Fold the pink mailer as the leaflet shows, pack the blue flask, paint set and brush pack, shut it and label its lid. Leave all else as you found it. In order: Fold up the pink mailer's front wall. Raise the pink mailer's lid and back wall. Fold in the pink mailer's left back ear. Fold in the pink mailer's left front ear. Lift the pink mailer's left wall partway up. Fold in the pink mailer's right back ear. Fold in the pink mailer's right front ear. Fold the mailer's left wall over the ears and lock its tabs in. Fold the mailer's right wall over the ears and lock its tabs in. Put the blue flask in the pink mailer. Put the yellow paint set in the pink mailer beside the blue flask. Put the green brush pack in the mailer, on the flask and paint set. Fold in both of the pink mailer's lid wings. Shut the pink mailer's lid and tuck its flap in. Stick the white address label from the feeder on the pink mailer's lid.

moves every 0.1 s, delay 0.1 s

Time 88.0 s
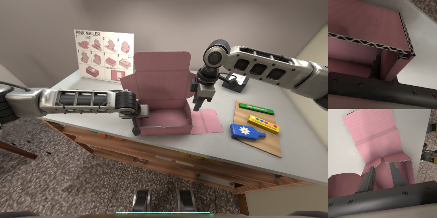C549 R534591333492600501484499401035e599542294 L468615337499591542400500497009e400549297 E500549

R544509498492539518491
R543513499489538518500
R541516500487537519493e524499461
R540520500484536519500
R539523500482535518492 L500500500501500499500
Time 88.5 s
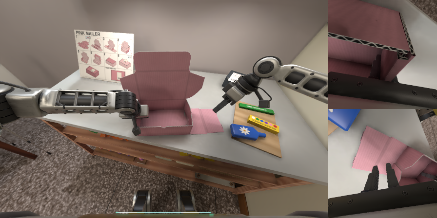C549 R557597332458591502427468439018e618545270 L467615337499591542400500497009e400549297 E500549

R534526500481530516500 L500500500501500496500
R527529500483524514496 L499500500500500493500
R513529500490514509500 L498501500500500491500
R500526500497505503495 L499500500501500491500
R489515500 L499500500501500494500
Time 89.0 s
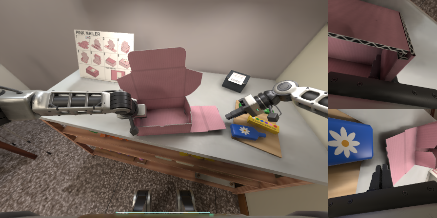C549 R573611332436576504424436494003e621549262 L467615337507591542400509497009e396549294 E500549

R484505499
R481501499
R482500500
R489499500
hold
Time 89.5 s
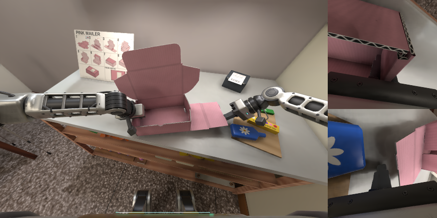C549 R565615332436576504424436494000e619551264 L467615337512590542401514497009e394550292 E500549

hold
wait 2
R500500499
hold
R500500499
hold
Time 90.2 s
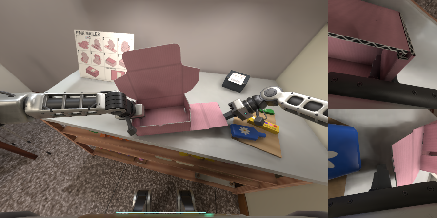C549 R564615332436576504423436494000e619551264 L467615337512590542401514497009e394549292 E500549

hold
R494492500500500502500 L501500500500500503500
R487484500500499504500 L501500500500500507500
R485481500500499504500 L502500501500500508500
R484481499500500503500 L501501501500500508500
R485479499500500499500 L501505500501501506500e511499508
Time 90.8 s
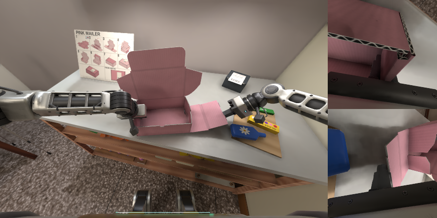C549 R560610332432574504426433493000e620550264 L467615337504591542400506497009e397549295 E500549

R485477500500500493500 L500509500
R483474500500501485500 L500510500501500501500
R480471500500501478511e493484521
R477472500500502474500e486482532
R474475500501502473527
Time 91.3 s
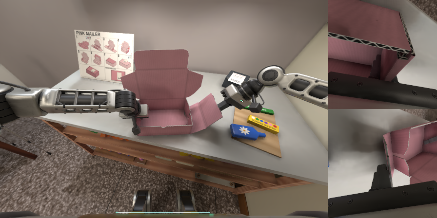C549 R551596331449586504414449494002e618545269 L468615337500591541400501498009e400549297 E500549

R471480500501502474500
R468485500500502477517
R466492500501502481500
R467500500501502485517
R472511499500501492500
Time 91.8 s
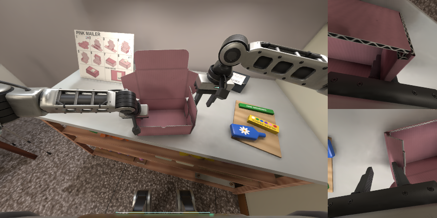C549 R534586331493599507400493497045e601537292 L468615337500591541400501498009e400549297 E500549

R478520500499500498513
R485526500499500501500
R489527500500500502506
R493524500
R496521500499500500496
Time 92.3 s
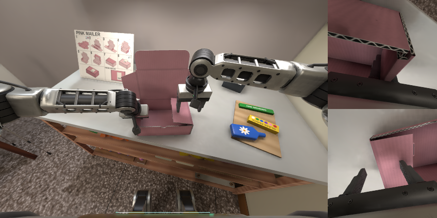C549 R524595331501600507400501498080e590542300 L468615337499591541400500498009e400549298 E500549

R498520501
R500520501500500500487e501504499
R503518503504500500500e502504498
R505517507508500500484
R504517511514500500500
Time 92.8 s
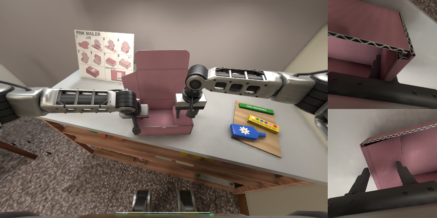C549 R523606331500600510400500498063e590545300 L468615337500591541400500498009e400549298 E500549

R504514514520500500488
R503510514520500500500
R502506512517500501494
R504503509510500501500
R508502507503500500490
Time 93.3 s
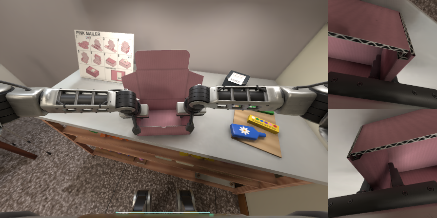C549 R524613337499592540400500498030e593550296 L468615337500591541400500498009e400549298 E500549

R508502506
R507502505500501498490
R506502504500501497490
R505502503500501497490
R504502503500501498490
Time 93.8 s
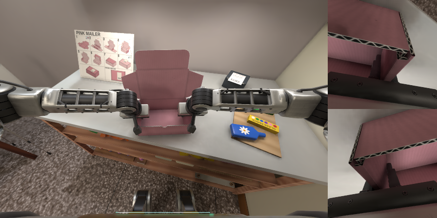C549 R525613339497590542400498497021e595550295 L468615338499591541400500497009e400549298 E500549

R504503503500501498490
R503506503
R502509503
R502512503
R502515503
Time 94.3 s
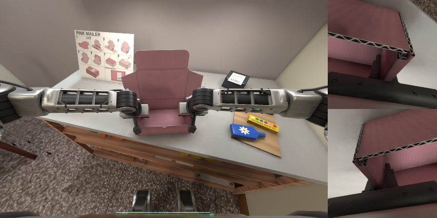C548 R526613339497590543400498497016e595550295 L468615338499591541400500497009e400549298 E500549

R502518502
R502519502
R501517501
R501515501
hold
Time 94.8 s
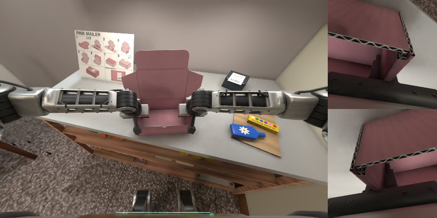C548 R526614339498590544400499497014e595552295 L468615338499591541400500497009e400549298 E500549

R501514501498501499490
hold
hold
hold
hold
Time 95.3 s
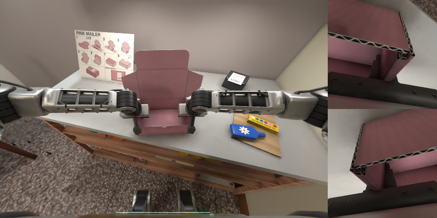C548 R526614339498590543400499498013e595552295 L468615338499591541400500497009e400549298 E500549

hold
R501514501499500499504
hold
R500514501
R500511501e497500502
R500502501
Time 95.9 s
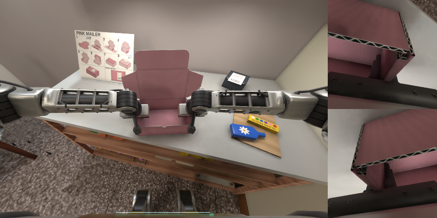C548 R526614339499590543400499498012e595552295 L468615338499591541400500497009e400549298 E500549

R500496501499500499490
hold
R498497501500500500497
hold
R499499501500500500495
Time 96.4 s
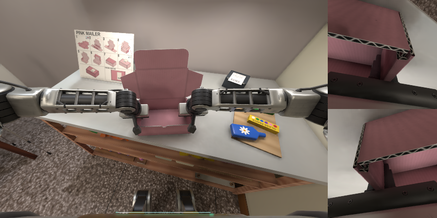C549 R527613339499591542400501498009e595550295 L468615337500591541400501497009e400549298 E500549

hold
R499500501500500501507
hold
R499501501
R499504501
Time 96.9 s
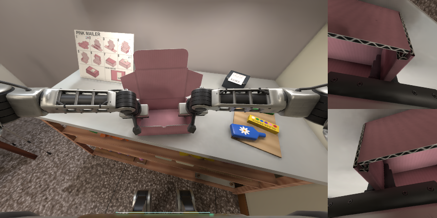C549 R526613339500591542400501498009e594550296 L468615337500591541400501497009e400549298 E500549

R499507501
R499509501
R499510501
R499514501
R499515500
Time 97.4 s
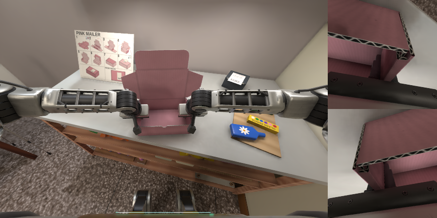C548 R526615339499590543400500497010e595551296 L468615338499591541400500497009e400549298 E500549

R499515500
hold
hold
R499513500 L499511499
R500512500500501499510 L498513499502501501510
R502512501500501495507 L496513499501501505504
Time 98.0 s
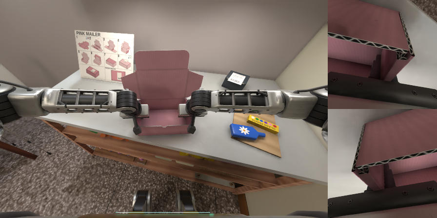C548 R526615339499591542400500497009e594551296 L468615338499591541400500497009e400549298 E500549

R504511501500501491512 L493513499501501509517
R503511501501501493500
L495512499
R501511501501501498500 L496511500502500503500
R500510501501501499500 L497510500502500502500
